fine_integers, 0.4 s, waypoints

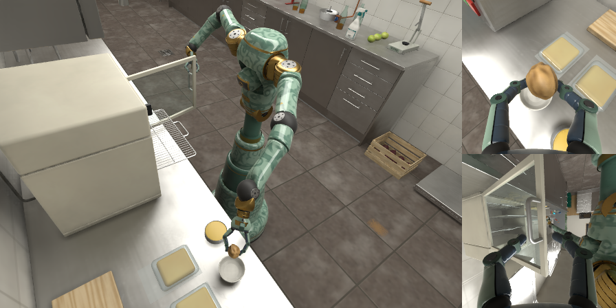R 167 -361 182, 40 85 -34, -90 43 0, 29, tips 0 -20 96, 0 20 97. L 508 564 140, 52 51 -68, 70 -71 0, 26, tips 0 23 96, 0 -14 97. Camera 753 797 844, -44 -56 -70, -83 55 9
16743,-36129,18163,-10644,16807,7470,2902,0,-1987,9625,0,2005,9722,50831,56416,13963,-24343,-10021,-10656,2623,0,2272,9595,0,-1441,9707

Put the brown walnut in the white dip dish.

16794,-36199,12416,-10633,16801,7480,2869,0,-2009,9624,0,2041,9716,51002,56739,7848,-24335,-9970,-10665,1099,0,1830,9497,0,-751,9492
